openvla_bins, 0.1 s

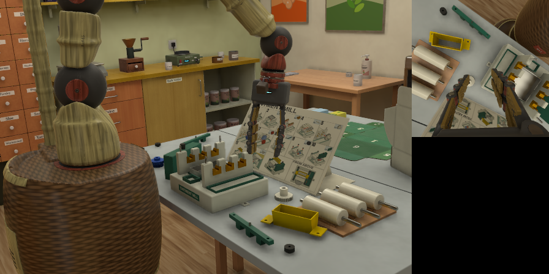R 158 28 1223, -8 98 20, -92 -15 35, 55. Base. Camera 1254, -6 -96 -28

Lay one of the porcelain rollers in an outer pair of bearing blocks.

141 131 124 130 114 123 106 128 128 128
